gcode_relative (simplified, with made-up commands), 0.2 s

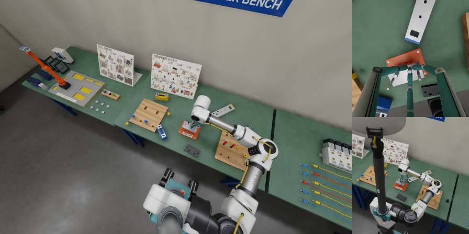R 535 66 83, -1 4 -100, -76 -65 -2, 15, tips 0 -15 199, 11 7 200, -12 6 200. Base. Camera 114 22 973, 43 19 -88, 41 -91 0

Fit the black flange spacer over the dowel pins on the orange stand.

G91 G1 X0.0 Y0.0 Z0.0 A0.0 B0.0 C0.0 S24.9
M100 (thumb) 0.0 -1.8 0.0
M100 (index) 3.7 2.3 0.0
M100 (middle) -3.4 2.4 -1.0
